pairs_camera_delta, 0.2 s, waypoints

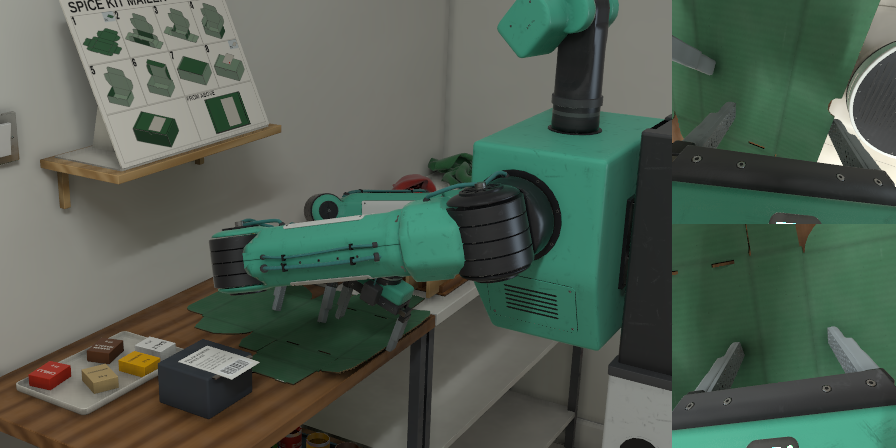R -73 175 2073, -23 97 -5, -85 -17 50, 100. L 58 197 1948, -27 84 47, 79 47 -39, 110. Base. Camera 1652, 1 -95 -31

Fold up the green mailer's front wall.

R: position x=+2 y=+12 z=+1 rotation rx=+0.1 ry=-0.3 rz=-0.6 grip=+1 | L: position x=-7 y=-18 z=-2 rotation rx=+4.4 ry=-2.4 rz=+5.8 | base forward=+0 left=+0 turn_left=+0.0
